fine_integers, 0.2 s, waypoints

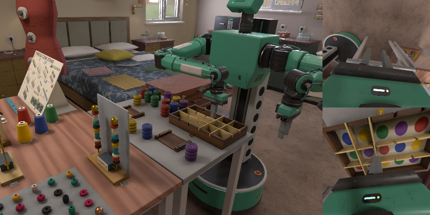R 445 153 91, 0 0 -100, 7 -100 0, 0. L 450 492 150, 0 0 -100, 100 6 0, 32. Base. Camera 1320 802 591, -58 -70 -41, -78 63 4
44467,15257,9097,-31352,-1115,-79,0,45021,49217,15006,21467,22908,10,3200,0,0,0

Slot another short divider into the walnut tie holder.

44479,15235,7822,-31353,-1109,-75,0,45012,49229,15012,21465,22906,6,3200,-2,15,-1
